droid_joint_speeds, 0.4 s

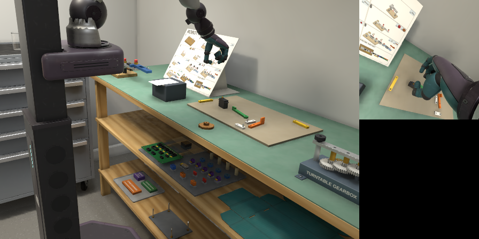R joints 2 34 -2 110 7 -1 -4, 573 -24 1026, -1 1 -100, 99 -12 -1, 15, tips 17 25 106, 17 68 108, 7 43 74, -10 40 66, -22 39 60. Torso joints 817. Base. Camera -302 -1082 1301, 52 77 -36, 84 -55 4

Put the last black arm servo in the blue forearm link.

[0.37, 0.50, 0.20, -0.17, -0.16, -0.33, -0.11, 0.84, 0.000, 0.000, 0.000, 0.000, 0.000, 0.000, 0.000, 0.000, 0.000, 0.000, 0.000, 0.000, 0.000, 0.000, 0.000, 0.000, 0.000, 0.000, 0.000]
